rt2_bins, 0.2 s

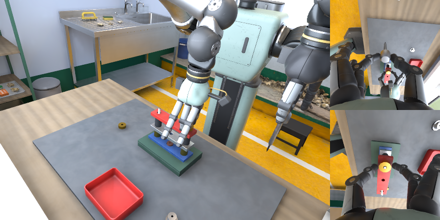R 532 77 164, 0 0 -100, 100 8 0, 32, tips 0 -26 145, 23 103 129, 0 24 147, -23 101 131. L 514 290 295, 0 -1 -100, 99 -10 1, 20, tips 0 21 145, 23 -78 145, 0 -17 146, -23 -78 145. Base. Camera 997 300 532, -70 -47 -54, -60 80 8

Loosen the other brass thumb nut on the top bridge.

0 129 128 128 128 128 130 201 128 130 128 128 128 128 128 124 128 128 128 128 128 128 128 128 128 128 244 128 128 128 128 128 128 128 128 128 128 128 128 128 128 128
